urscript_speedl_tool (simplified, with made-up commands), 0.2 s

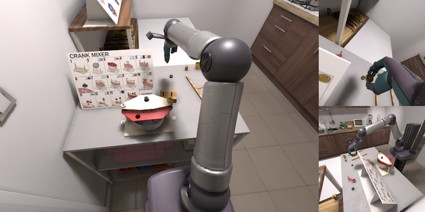R 45 455 706, 0 100 0, 3 0 100, 20, tips 15 27 124, 24 63 126, 7 62 125, -10 43 56, -22 42 51. Base. Camera 634, 0 78 62, 100 0 0

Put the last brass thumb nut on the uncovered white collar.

speedl(in_tool([0.051, -0.229, -0.035, 0.00, 0.00, -0.50]), a=5)
rq_move(242)
set_thumb([0.000, 0.000, 0.000])
set_index([0.000, 0.000, 0.000])
set_middle([0.000, 0.000, 0.000])
set_ring([0.000, 0.000, 0.000])
set_little([0.000, 0.000, 0.000])
set_base([0.000, 0.000, 0.00])
